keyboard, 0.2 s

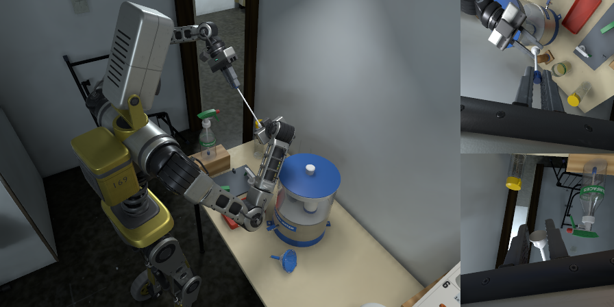R 114 799 1003, -24 56 80, -81 33 -48, 25. L 10 648 1075, 46 77 -45, -57 64 52, 12. Base. Camera 1151, -1 68 73, 100 1 0

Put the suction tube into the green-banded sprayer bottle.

R> x2 L> d4 f5 s3 x5
